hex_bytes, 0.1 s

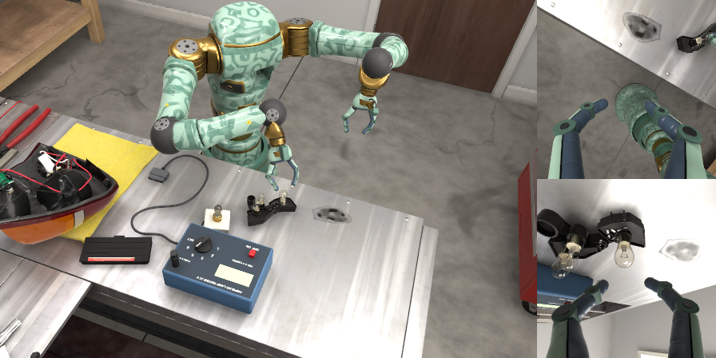R 78 827 769, 21 85 -48, 92 0 40, 32, tips 0 -22 97, 0 21 97. L 248 747 883, -12 97 -19, -99 -14 -9, 33, tips 0 22 97, 0 -22 96. Camera 919, 4 72 69, 100 -5 0

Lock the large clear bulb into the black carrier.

82C7FD8458008008009A780080080080080080080080080080080080098A800800800800800800
